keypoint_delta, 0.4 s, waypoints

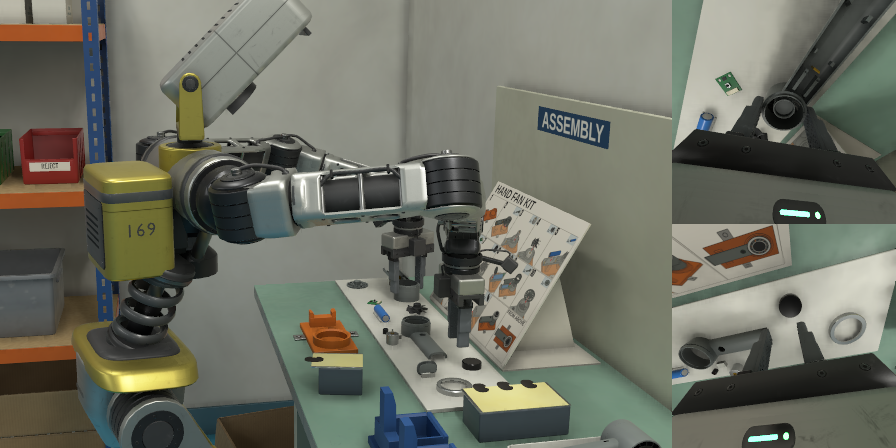R 222 541 1461, 0 100 0, 20 0 -98, 36. L 161 565 1842, 1 100 0, 85 0 53, 56. Base. Camera 604, 0 23 97, 100 -1 0

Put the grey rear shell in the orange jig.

R500500500499500500501500500 L498487496496499498504499504 B499500500
